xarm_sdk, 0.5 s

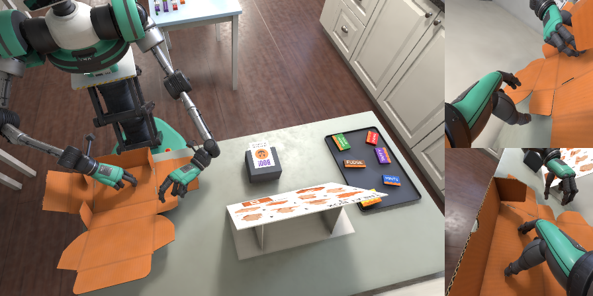R 524 -2 20, -1 -6 -100, 39 92 -6, 94, tips 15 -8 124, 24 101 126, 6 101 125, -10 40 66, -21 39 59. L 669 192 73, 52 -49 -70, -17 74 -65, 71, tips 15 -4 125, 24 -90 125, 6 -90 125, -10 -40 66, -21 -39 60. Base. Camera 1029 303 927, -50 11 -86, 28 96 -4
right.set_servo_cartesian([524.3, -1.8, 20.4, -176.6, 0.6, 157.1])
right.set_gripper_position(829)
right.move_thumb(15.0, -7.6, 124.4)
right.move_index(23.9, 101.1, 125.6)
right.move_middle(6.3, 100.9, 125.1)
right.move_ring(-10.1, 39.9, 66.1)
right.move_little(-21.2, 39.3, 59.4)
left.set_servo_cartesian([668.6, 191.6, 73.2, -137.2, 17.9, -151.3])
left.set_gripper_position(630)
left.move_thumb(15.1, -3.8, 124.6)
left.move_index(23.6, -89.9, 125.5)
left.move_middle(6.1, -89.9, 125.5)
left.move_ring(-9.9, -40.2, 66.1)
left.move_little(-21.5, -38.9, 59.9)
base.move(0.0, 0.0, 0.0)

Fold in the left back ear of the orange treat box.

right.set_servo_cartesian([522.8, -1.3, -1.0, -176.5, 0.6, 157.2])
right.set_gripper_position(836)
right.move_thumb(15.1, -7.2, 124.4)
right.move_index(23.9, 101.2, 125.6)
right.move_middle(6.3, 102.3, 125.5)
right.move_ring(-10.2, 40.1, 65.5)
right.move_little(-20.9, 38.8, 58.6)
left.set_servo_cartesian([668.3, 191.0, 73.7, -137.1, 18.6, -151.1])
left.set_gripper_position(632)
left.move_thumb(15.1, -4.0, 124.4)
left.move_index(23.6, -89.7, 125.5)
left.move_middle(6.1, -89.7, 125.4)
left.move_ring(-10.3, -40.3, 66.3)
left.move_little(-21.2, -38.9, 60.2)
base.move(0.0, 0.1, 0.0)
